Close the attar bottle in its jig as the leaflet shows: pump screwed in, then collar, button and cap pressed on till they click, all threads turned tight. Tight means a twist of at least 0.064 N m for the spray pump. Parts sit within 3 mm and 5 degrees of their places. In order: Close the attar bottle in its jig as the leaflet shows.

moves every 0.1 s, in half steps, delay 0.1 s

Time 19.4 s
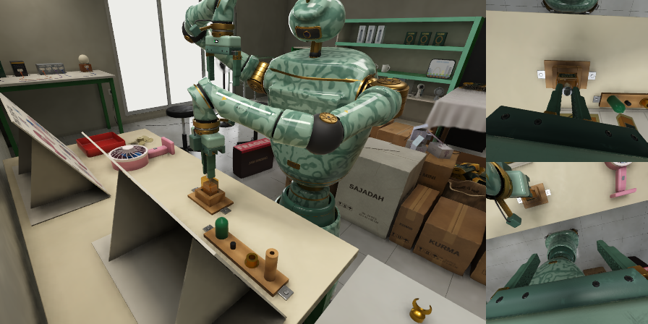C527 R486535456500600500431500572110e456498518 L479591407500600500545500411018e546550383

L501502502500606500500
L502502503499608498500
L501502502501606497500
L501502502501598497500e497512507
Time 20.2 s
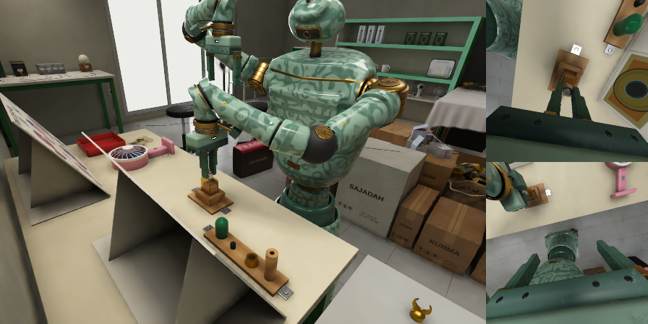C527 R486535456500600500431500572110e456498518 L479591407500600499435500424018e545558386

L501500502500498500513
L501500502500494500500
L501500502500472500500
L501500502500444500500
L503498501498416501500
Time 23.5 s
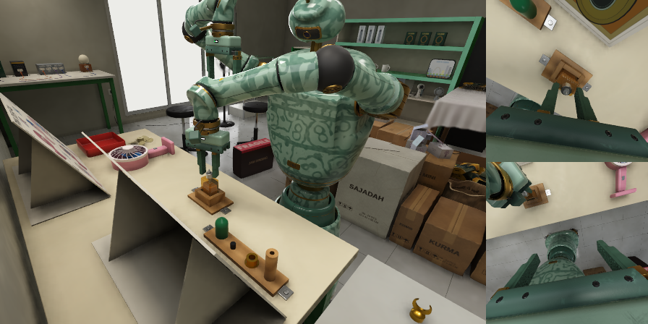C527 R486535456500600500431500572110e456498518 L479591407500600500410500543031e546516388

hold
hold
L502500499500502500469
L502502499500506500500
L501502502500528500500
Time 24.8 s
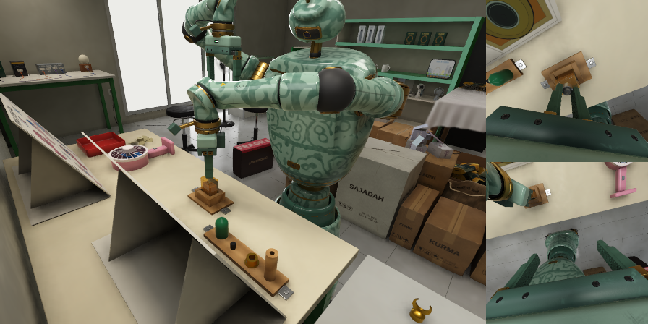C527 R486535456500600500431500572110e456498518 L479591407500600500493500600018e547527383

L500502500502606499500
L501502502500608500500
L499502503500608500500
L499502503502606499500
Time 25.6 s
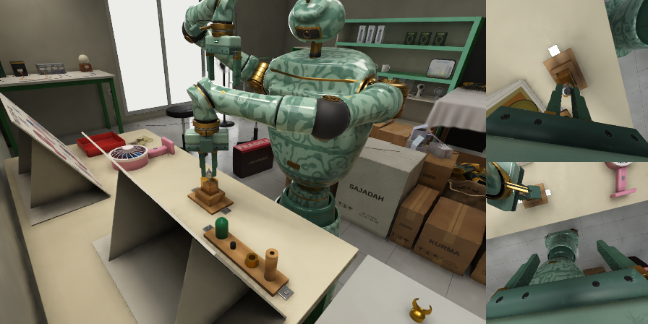C527 R486535456500600500431500572110e456498518 L479591406500600500600500497018e546541382

L501504502502608499500
L499504503502608499500
L499502503502606499500
L502502503502606499500
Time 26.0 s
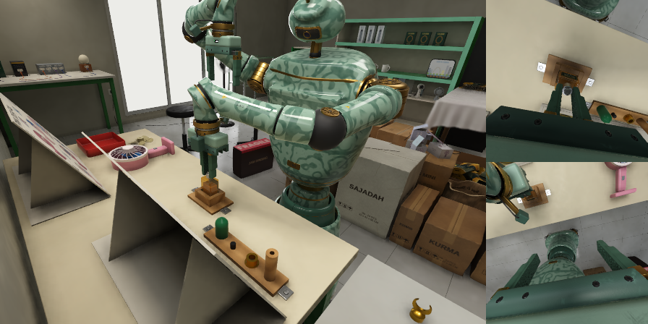C527 R486535456500600500431500572110e456498518 L479591407500600500568500427018e546548382

L502502503502606499500
L502502503500608500500
L501502502501608497500
L501504502501608497500
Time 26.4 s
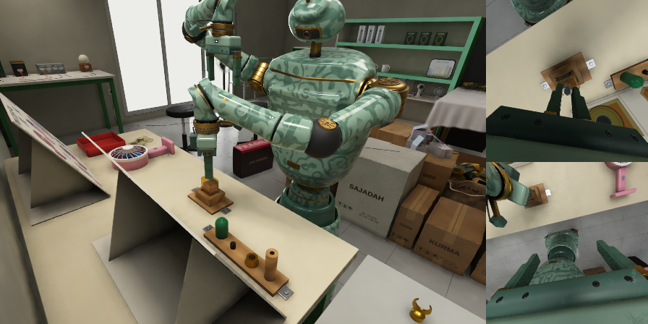C527 R486535456500600500431500572110e456498518 L479591407499600499497499400019e546554384

L501504502502600499500
L501502502500562500500
L503502501500524500500
hold
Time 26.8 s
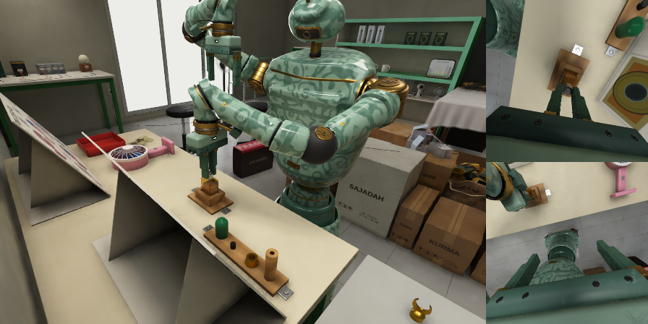C527 R486535456500600500431500572110e456498518 L479591407500600500437499423019e545558387

hold
L501502502500500500513
L501500502500494500500
L502500499500470500500
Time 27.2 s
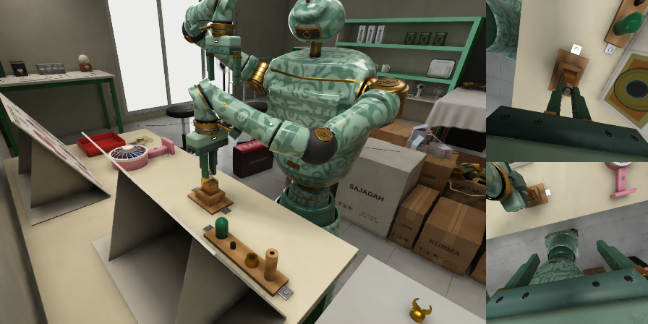C527 R486535456500600500431500572110e456498518 L479591407499600500435499424030e545559387

L502498499500442500500
L501498502500416500500
L501498502500402500500
L500498500498394501500
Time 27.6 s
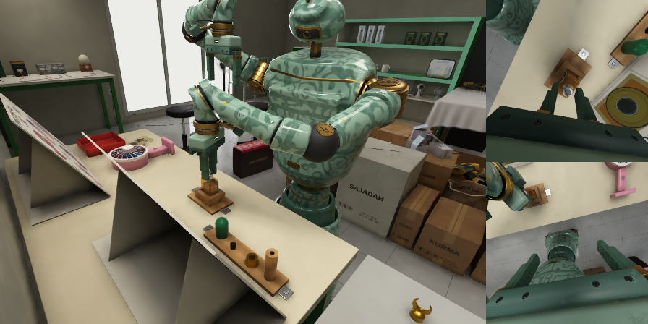C527 R486535456500600500431500572110e456498518 L479591407500600500468500405032e545555385

L500498500499392503500
L501498502499392503500
L501498502501394502500
L503498501500394500500
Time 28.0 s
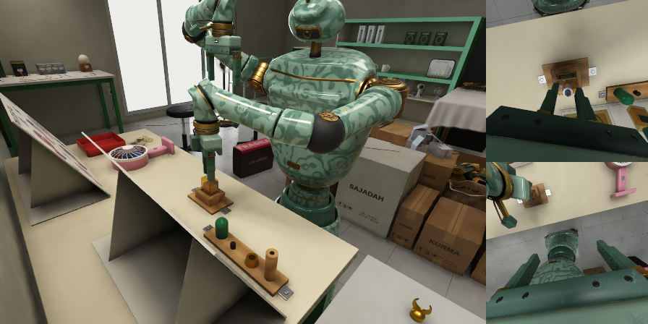C527 R486535456500600500431500572110e456498518 L479591407500600499545500411032e546548383

L502498499500392500500e502476496
L500498500498392501500
L501498502499394503500
L501496502501394502500
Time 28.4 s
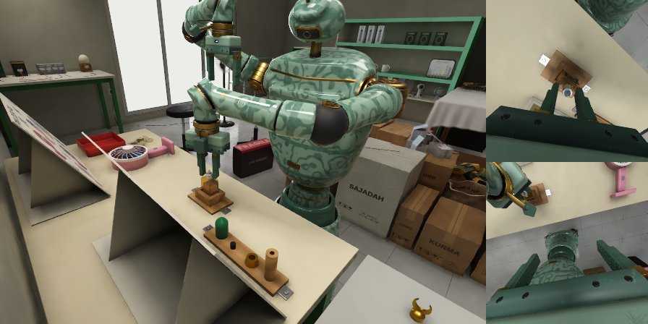C527 R486535456500600500431500572110e456498518 L479591407500600499595500470032e546543382

L501498502500394500500
L501498502500392500500
L501498502498392501500
L500498500499392503500
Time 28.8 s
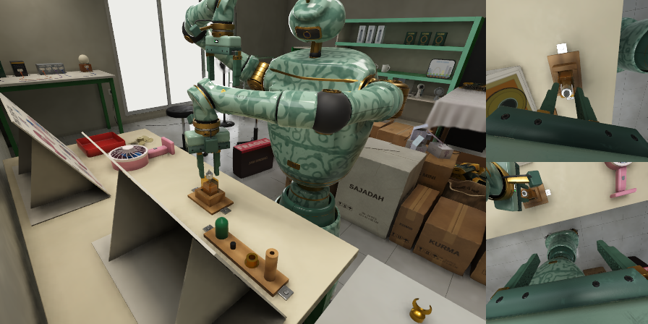C527 R486535456500600500431500572110e456498518 L479591407500600500589500546032e547536382

L501498502501394502500
L503498501500392500500
L501498502500392500500
L500498500498394501500
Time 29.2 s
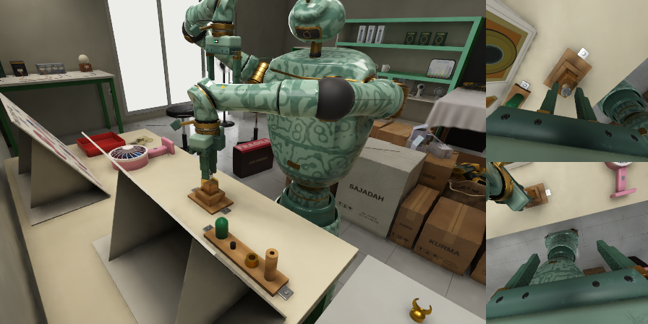C527 R486535456500600500431500572110e456498518 L479591407500600500529500596032e547529383

L500498500499392503500
L501498502501392502500
L501498502501394502500
L501498502500392500500e498462520
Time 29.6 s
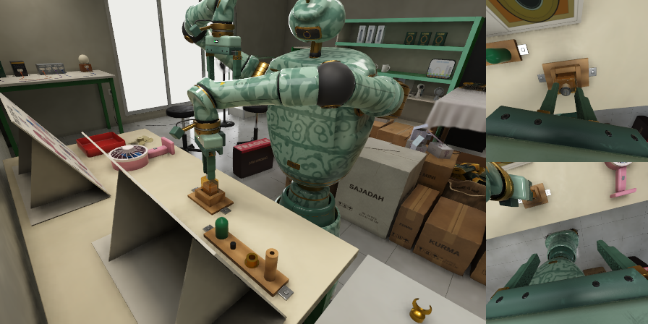C527 R486535456500600500431500572110e456498518 L479591407500600500452500588032e547523385

L501498502500400500500
L501498502500438500500
L502500499500476500500
hold
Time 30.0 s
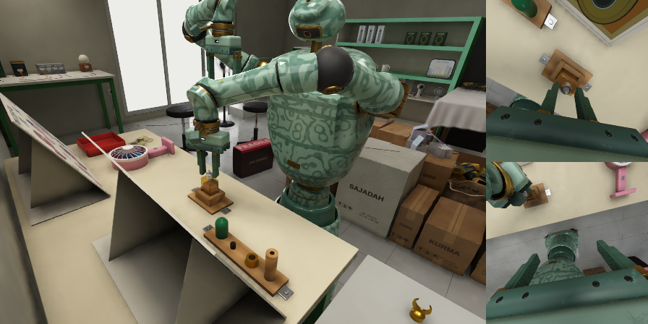C527 R486535456499600500431500572110e456498519 L479591407500600500409500542032e546517388

hold
L501498502500500500468
L501500502500506500500
L501500502500530500500
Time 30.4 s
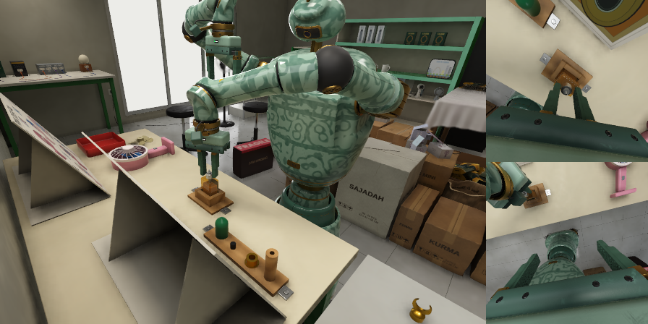C527 R486535456500600500431500572110e456498519 L479591407500600500407500538019e546517388

L501500502500558500500
L500500500500586500500
L500500500500602500500
L500502500502610499500
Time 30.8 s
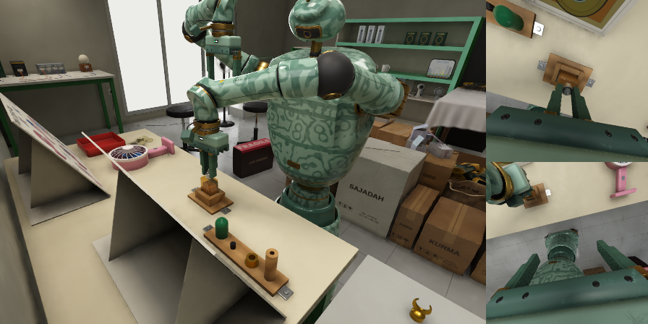C527 R486535456500600500431500572110e456498519 L479591407500600499429500570018e546520386

L500502500502610499500
L500502500500610500500e501528490
L499502503500610500500
L499502503502610499500
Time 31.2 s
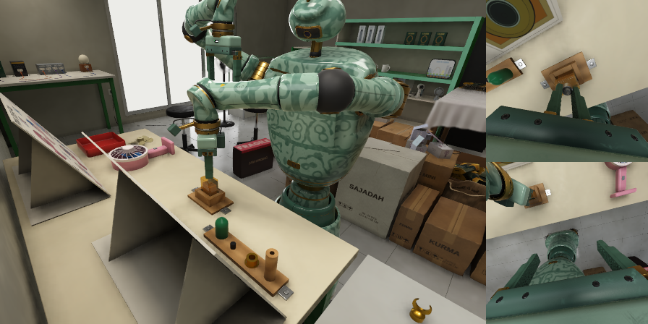C527 R486535456500600500431500572110e456498519 L479591407500600500502500600018e547527383

L501502502502610499500
L501502502502612499500
L501502502502612499500
L501502502502610499500
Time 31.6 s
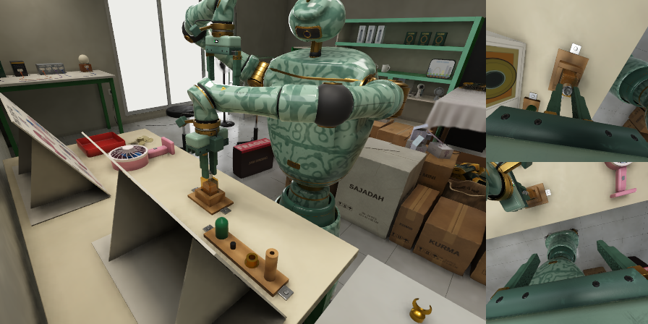C527 R486535456500600500431500572110e456498519 L479591407500600500574500567018e547534382

L499502503500610500500
L499502503500610500500
L501502502502610499500
L501502502502610499500
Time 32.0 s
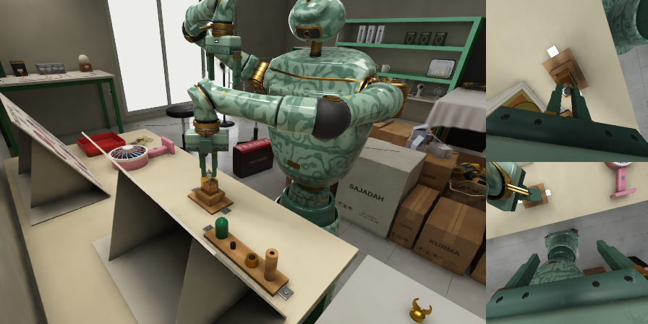C527 R486535456500600500431500572110e456498519 L479591407500600499600500502018e547541382

L502502503502610499500
L502502503500610500500
L499502503500612500500
L501502502501610497500
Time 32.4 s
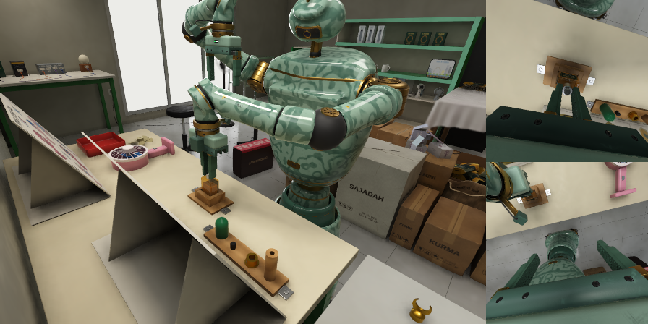C527 R486535456500600500431500572110e456498519 L479591407500600500563500422018e546548382

L501502502501610497500
L501502502502596499500
L501502502502582499500
L501502502500570500500
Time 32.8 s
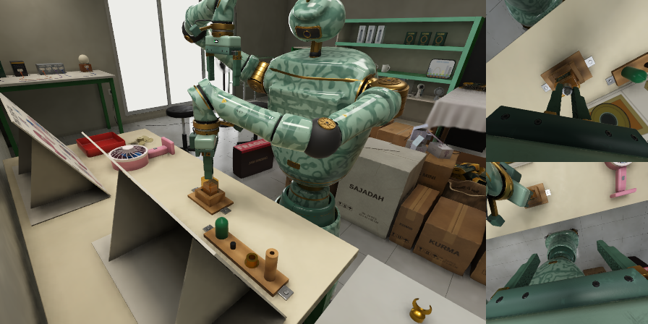C527 R486535456500600500431500572110e456498519 L479591407500600500491500400018e546554385

L501502502500560500500
L502502503500550500500
L502502503502540499500
L501502502502522499500
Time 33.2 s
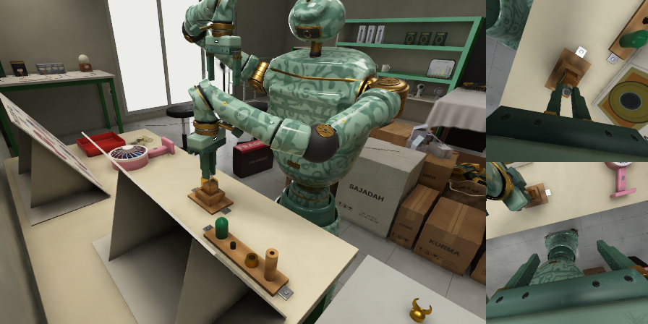C527 R486535456500600500431500572110e456498519 L479591407499600499448499415018e545557386

hold
hold
L501502502499502498523
hold
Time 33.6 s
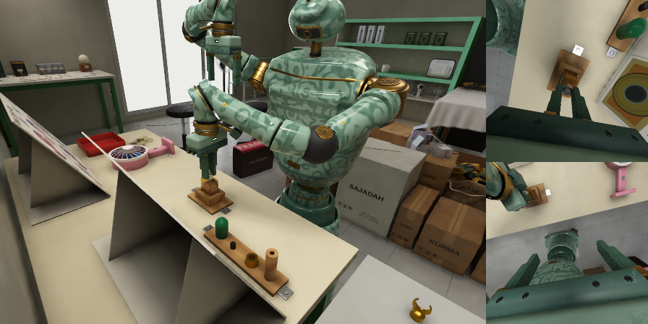C527 R486535456500600500431500572110e456498518 L479591407500600500440500420018e545558386

L501500502
hold
L503494501501492502500
L501474502499454503500
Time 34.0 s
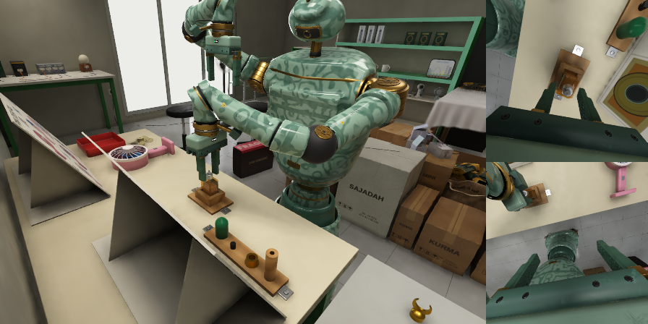C527 R486535456500600500431500572110e456498519 L479592407500600500439500421041e545558387

L501452497498414501500
L510448482500396500500
L519456462501392502500
L527468445501390502500
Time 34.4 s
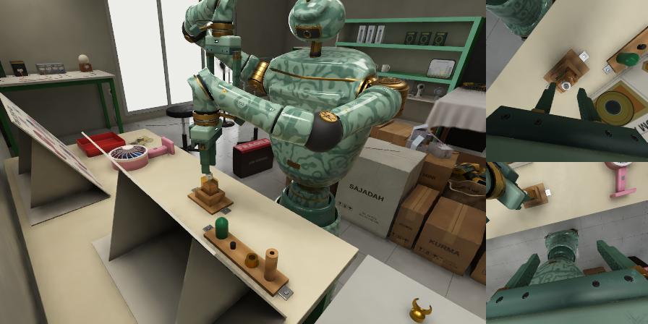C527 R486535456500600500431500572110e456498519 L479585406500600499477499403041e546548383

L531478436500390500500
L535490431500392500500e541472460
L537496430500392500500
L538502428500390500500
